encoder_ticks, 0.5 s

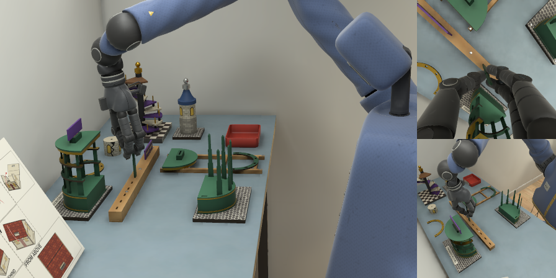R joints 142 -1 -131 88 -58 60 17, 730 96 910, -13 -6 -99, -91 41 10, 0, tips 0 -11 177, 15 9 179, -15 9 178. Torso joints 332. Base. Camera -379 1403 1543, 52 -79 -34, -84 -54 -4
3658,2037,562,3044,1392,2733,2238,0,0,-11,177,15,9,179,-15,9,178,332,0,0,2048

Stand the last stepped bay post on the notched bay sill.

3692,2023,547,3014,1373,2785,2202,0,0,6,167,15,-6,171,-15,-4,172,333,0,0,2048
